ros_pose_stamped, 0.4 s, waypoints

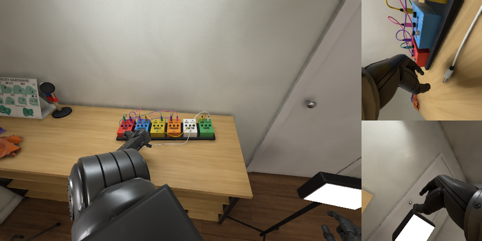R 440 -60 331, 68 46 -57, 47 32 82, 15, tips 13 20 105, 13 59 105, 5 36 62, -8 34 55, -18 32 50. L 154 704 73, -63 30 -71, -39 -92 -4, 15, tips 13 -20 104, 13 -58 105, 6 -37 62, -9 -34 55, -18 -33 50. Base. Head 54 42. Camera 101 70 736, 43 61 -66, 81 -58 0
right_pose: {position: {x: 0.4401, y: -0.0602, z: 0.3312}, orientation: {x: 0.413, y: 0.783, z: 0.410, w: 0.219}}
right_gripper: {position: 0.0148}
right_thumb: {thumb_x: 0.0128, thumb_y: 0.0204, thumb_z: 0.1046}
right_index: {index_x: 0.0126, index_y: 0.0590, index_z: 0.1053}
right_middle: {middle_x: 0.0052, middle_y: 0.0364, middle_z: 0.0624}
right_ring: {ring_x: -0.0083, ring_y: 0.0336, ring_z: 0.0552}
right_little: {little_x: -0.0181, little_y: 0.0324, little_z: 0.0502}
left_pose: {position: {x: 0.1544, y: 0.7037, z: 0.0728}, orientation: {x: -0.909, y: 0.176, z: 0.367, w: 0.092}}
left_gripper: {position: 0.0149}
left_thumb: {thumb_x: 0.0127, thumb_y: -0.0200, thumb_z: 0.1043}
left_index: {index_x: 0.0128, index_y: -0.0585, index_z: 0.1051}
left_middle: {middle_x: 0.0055, middle_y: -0.0366, middle_z: 0.0619}
left_ring: {ring_x: -0.0085, ring_y: -0.0341, ring_z: 0.0553}
left_little: {little_x: -0.0180, little_y: -0.0329, little_z: 0.0500}
base: {forward: 0.0000, left: 0.0000, turn_left: 0.000}
head: {pan: 0.950, tilt: 0.725}

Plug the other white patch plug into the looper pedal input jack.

right_pose: {position: {x: 0.4397, y: -0.0605, z: 0.3313}, orientation: {x: 0.413, y: 0.783, z: 0.411, w: 0.219}}
right_thumb: {thumb_x: 0.0127, thumb_y: 0.0204, thumb_z: 0.1046}
right_index: {index_x: 0.0122, index_y: 0.0596, index_z: 0.1050}
right_middle: {middle_x: 0.0051, middle_y: 0.0364, middle_z: 0.0617}
right_ring: {ring_x: -0.0084, ring_y: 0.0337, ring_z: 0.0552}
right_little: {little_x: -0.0180, little_y: 0.0323, little_z: 0.0503}
left_pose: {position: {x: 0.1480, y: 0.7106, z: 0.0430}, orientation: {x: -0.907, y: 0.173, z: 0.372, w: 0.091}}
left_gripper: {position: 0.0148}
left_thumb: {thumb_x: 0.0128, thumb_y: -0.0201, thumb_z: 0.1043}
left_index: {index_x: 0.0126, index_y: -0.0587, index_z: 0.1050}
left_middle: {middle_x: 0.0055, middle_y: -0.0361, middle_z: 0.0617}
left_ring: {ring_x: -0.0085, ring_y: -0.0341, ring_z: 0.0554}
left_little: {little_x: -0.0175, little_y: -0.0330, little_z: 0.0492}
base: {forward: -0.0001, left: 0.0002, turn_left: 0.000}
